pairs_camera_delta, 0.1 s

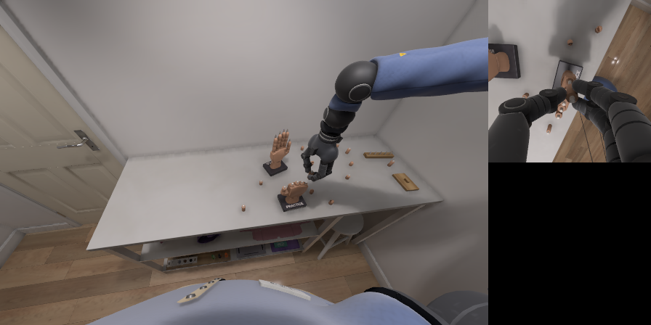R 273 38 662, 1 66 75, 44 67 -60, 7, tips 0 -16 177, 15 13 178, -15 15 178. Base. Camera 1608, 0 -67 -75

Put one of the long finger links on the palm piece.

position x=-5 y=+7 z=+5 rotation rx=-0.1 ry=-1.8 rz=-1.1 grip=-7 thumb thumb_x=+0 thumb_y=+2 thumb_z=-1 index index_x=+0 index_y=-2 index_z=-1 middle middle_x=+0 middle_y=-3 middle_z=-1 | base forward=+0 left=+0 turn_left=+0.0
